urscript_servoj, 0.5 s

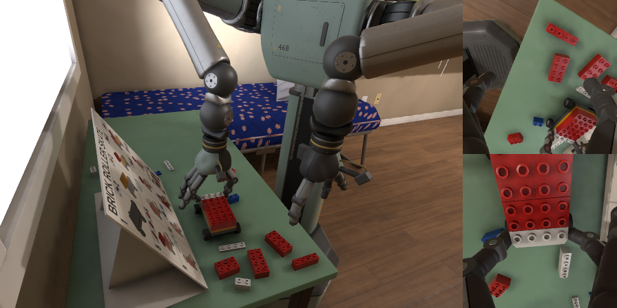R joints 106 4 -133 100 -47 7 -144, 485 -29 56, 4 -1 -100, 84 -54 4, 61, tips 0 -41 144, 23 85 143, 0 38 145, -23 78 145. L joints 109 44 -120 122 -69 3 -24, 436 221 135, -2 0 -100, 99 -14 -2, 106, tips 0 63 145, 23 -103 129, 0 -60 147, -23 -103 129. Torso joints 682. Base. Camera 927 355 530, -70 -51 -50, -62 79 5
servoj([1.8489, 0.0647, -2.3159, 1.7406, -0.8286, 0.1241, -2.5146]) # right
rq_move(131) # right
set_thumb([0.000, -0.041, 0.144]) # right
set_index([0.023, 0.085, 0.143]) # right
set_middle([0.000, 0.038, 0.145]) # right
set_ring([-0.023, 0.078, 0.145]) # right
servoj([1.8963, 0.7752, -2.0983, 2.1260, -1.2101, 0.0578, -0.4189]) # left
rq_move(41) # left
set_thumb([0.000, 0.063, 0.145]) # left
set_index([0.023, -0.103, 0.129]) # left
set_middle([0.000, -0.060, 0.147]) # left
set_ring([-0.023, -0.103, 0.129]) # left
set_torso([0.682])
set_base([0.000, 0.000, 0.0000])

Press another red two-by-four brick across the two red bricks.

servoj([1.9136, 0.1282, -2.2487, 1.8202, -0.9051, 0.1523, -2.3076]) # right
rq_move(99) # right
set_thumb([0.000, -0.048, 0.145]) # right
set_index([0.023, 0.098, 0.133]) # right
set_middle([0.000, 0.046, 0.146]) # right
set_ring([-0.023, 0.099, 0.132]) # right
servoj([1.7377, 0.5812, -2.1334, 1.9095, -1.0990, 0.0031, -0.5570]) # left
rq_move(106) # left
set_thumb([0.000, 0.050, 0.145]) # left
set_middle([0.000, -0.039, 0.147]) # left
set_torso([0.683])
set_base([0.000, 0.000, 0.0001])
